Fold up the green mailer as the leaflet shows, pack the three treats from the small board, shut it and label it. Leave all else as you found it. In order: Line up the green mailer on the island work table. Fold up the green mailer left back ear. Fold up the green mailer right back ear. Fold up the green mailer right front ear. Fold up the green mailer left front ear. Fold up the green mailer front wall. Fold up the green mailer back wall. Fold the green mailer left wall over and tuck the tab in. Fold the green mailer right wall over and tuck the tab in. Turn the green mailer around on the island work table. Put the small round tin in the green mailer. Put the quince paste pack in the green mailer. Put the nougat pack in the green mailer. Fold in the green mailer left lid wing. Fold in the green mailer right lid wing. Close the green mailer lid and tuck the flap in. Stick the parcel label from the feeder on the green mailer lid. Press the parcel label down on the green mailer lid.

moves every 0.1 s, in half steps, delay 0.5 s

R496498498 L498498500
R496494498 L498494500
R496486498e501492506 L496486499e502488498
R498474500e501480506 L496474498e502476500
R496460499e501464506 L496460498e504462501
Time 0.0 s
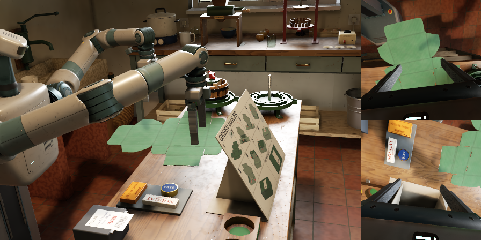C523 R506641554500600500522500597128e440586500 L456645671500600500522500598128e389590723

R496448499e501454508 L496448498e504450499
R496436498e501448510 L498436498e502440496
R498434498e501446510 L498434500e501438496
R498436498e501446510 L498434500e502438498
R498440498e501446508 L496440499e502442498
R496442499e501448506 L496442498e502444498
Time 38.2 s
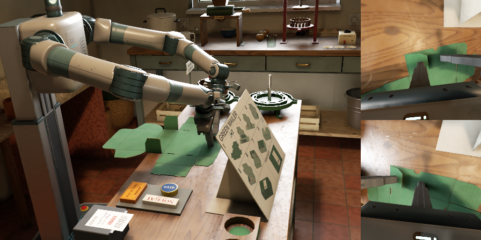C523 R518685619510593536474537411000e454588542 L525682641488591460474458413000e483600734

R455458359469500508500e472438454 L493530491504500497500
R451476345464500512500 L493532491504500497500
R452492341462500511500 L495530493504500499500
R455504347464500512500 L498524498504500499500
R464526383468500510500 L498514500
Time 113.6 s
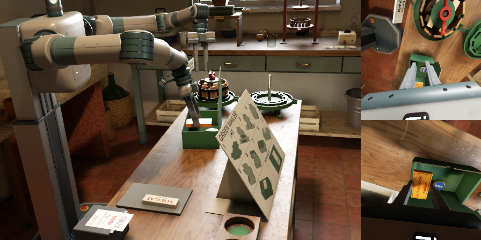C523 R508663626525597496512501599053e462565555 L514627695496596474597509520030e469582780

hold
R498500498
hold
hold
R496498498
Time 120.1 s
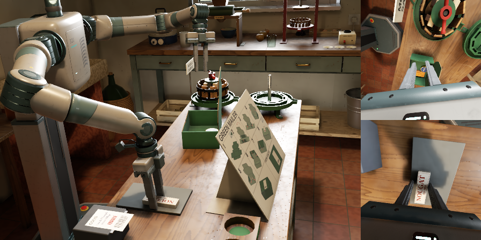C523 R469683518508600497534500594044e392575497 L514627695496597474597509520030e469583780

R498498502500500500497
hold
R498498502498500500497
hold
R498498502500500498497
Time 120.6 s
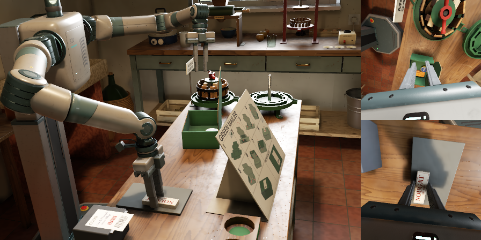C523 R469682518508600497534500594038e392575497 L514627695496597474597509520030e469583780

R498498502500500498497
R498498502500502500497
R498498502500500500497
R498498502500500500497
R498494502500500500497
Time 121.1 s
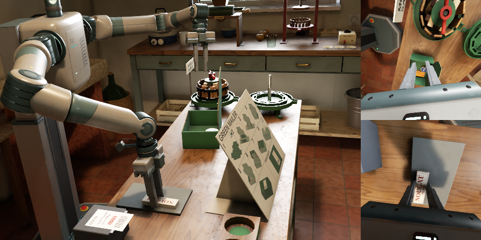C523 R469682518508600497534500594035e392575497 L514627695496597474597509520030e469583780

R494474501500500500497
R490450503500500500497
R481432504500500498497
R475430505500500500497
R479448503500500500497
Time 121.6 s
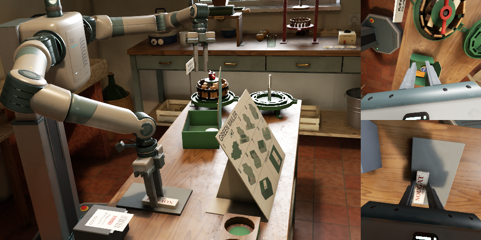C523 R469682519508600497534500594035e391575497 L514627695496597474597509520030e469583780

R490472503500500500497
R496490501500500500497
R500496502500500500497
R498496502500500500497
R498496502500500500497
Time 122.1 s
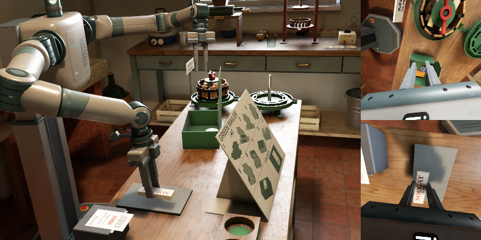C523 R466672519508600497534500594035e386573496 L514627695496597474597509520030e469583780

R502488512498500500497
R514476532498500500497
R530460566500500500497
R544450602500498500497e580476520
R554452632500496500497e605470529
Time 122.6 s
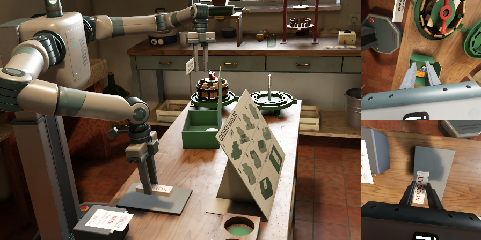C523 R465670519508600498534500594035e384573496 L514627695496597474597509520030e469583780

R556462648500492500497e620472539
R557476656500490500497e629478549
R555482658500488500497e634482559
R554486660500486500497e636484570
R555486658500486500497e635486580
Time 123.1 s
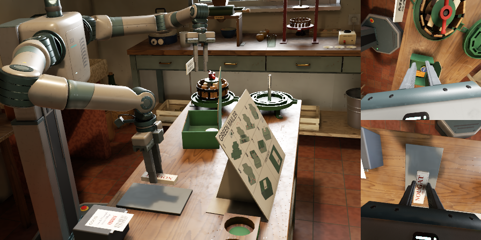C523 R471664530508600497534500594035e390571497 L514627695497597474597509520030e469583780

R557486658502486500497e632488589
R557486658502488498497e625490596
R554486660502488498497
R552488660500488498497
R550490660500488500497
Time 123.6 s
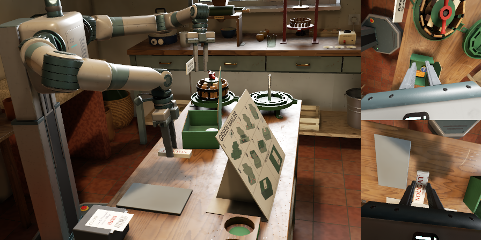C523 R483660562508600497526501597035e416566507 L514627695496597474597509520030e469583780

R546494661500488500500e603504628
R544496663e594504633
R542496663502494498500e584506636
R540498662e575512640
R542500661502498498497e566516645
